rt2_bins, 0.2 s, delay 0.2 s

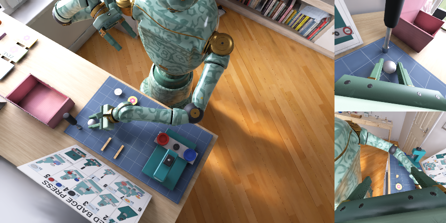R 335 -95 1140, 11 87 -48, 93 8 36, 110. L 644 -117 864, 47 -70 -54, -82 -57 1, 37. Base. Camera 760 278 1815, -34 -11 -93, -49 87 8

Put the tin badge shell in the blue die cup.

0 128 128 128 128 128 128 0 127 129 132 128 128 128 176 128 128 128
